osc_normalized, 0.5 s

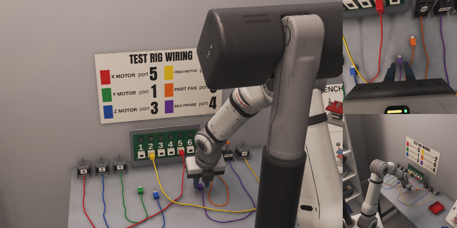R 507 285 879, 36 12 -92, 32 -95 0, 24. Camera -502 225 1597, 89 14 -43, 15 -99 -1

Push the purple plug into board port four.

[0.023, 0.008, -0.065, 0.000, 0.000, 0.000, 0.57]
